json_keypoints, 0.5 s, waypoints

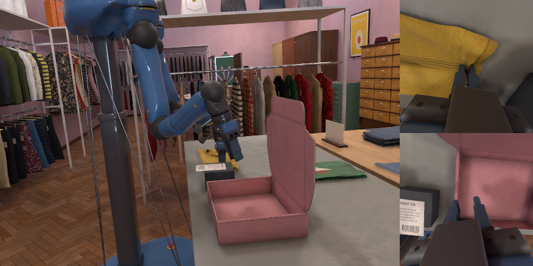R 371 -491 157, 29 0 -96, 25 -97 7, 29. L 368 -149 17, 0 -1 -100, 0 -100 1, 8. Base. Camera 203 -1455 430, 5 98 -19, 100 -7 -7
{"right": {"points": [335.9, -491.0, 272.1, 364.6, -467.1, 155.4, 376.7, -514.8, 159.0]}, "left": {"points": [367.8, -148.7, 137.4, 367.7, -163.5, 17.5, 367.6, -135.1, 17.4]}, "base": [0.0, 0.0, 0.000]}

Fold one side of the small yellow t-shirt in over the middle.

{"right": {"points": [336.3, -491.2, 271.9, 365.0, -467.3, 155.2, 377.1, -514.9, 158.8]}, "left": {"points": [366.1, -134.5, 160.9, 366.5, -154.1, 42.0, 366.4, -131.1, 40.4]}, "base": [-0.1, -0.1, 0.000]}
